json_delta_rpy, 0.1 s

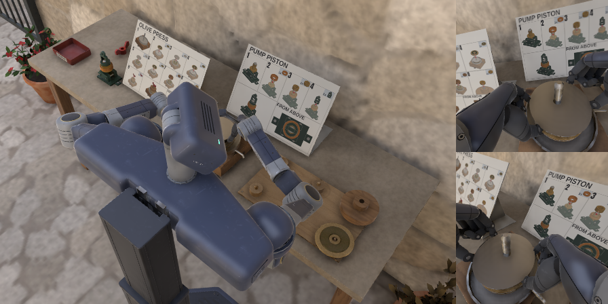R 508 246 104, -15 40 -91, 94 34 0, 27, tips 15 17 124, 15 76 125, 6 44 75, -10 40 66, -21 39 60. L 467 358 104, 15 -40 -90, -94 -34 0, 28, tips 15 -17 124, 15 -76 125, 6 -43 74, -10 -40 66, -21 -39 60. Base. Camera -357 -465 1315, 49 42 -76, 65 -76 0

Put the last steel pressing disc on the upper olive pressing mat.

{"right": {"position": {"x": 1.0, "y": -2.2, "z": -2.2}, "grip": 0.34}, "left": {"position": {"x": -0.9, "y": 2.5, "z": -1.8}, "grip": 0.33}}
